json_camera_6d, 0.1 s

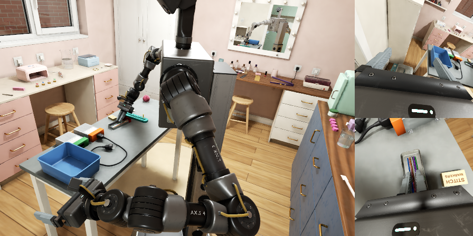R -406 12 1566, -44 89 -13, -81 -33 48, 13. L -320 215 605, -90 3 44, 37 -48 79, 110. Base. Camera 811, 8 -88 -46
{"right": {"position": [-0.406, 0.012, 1.566], "rotation": [-0.386, -0.314, -0.867, -0.811, -0.333, 0.481], "gripper": 0.013}, "left": {"position": [-0.320, 0.215, 0.605], "rotation": [-0.239, -0.876, -0.418, 0.373, -0.481, 0.793], "gripper": 0.110}, "base": [0.000, 0.000, 0.000]}

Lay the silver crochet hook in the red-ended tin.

{"right": {"position": [-0.405, -0.003, 1.558], "rotation": [-0.385, -0.315, -0.868, -0.811, -0.334, 0.481], "gripper": 0.013}, "left": {"position": [-0.320, 0.215, 0.604], "rotation": [-0.237, -0.876, -0.419, 0.373, -0.480, 0.794], "gripper": 0.110}, "base": [0.000, 0.000, 0.000]}
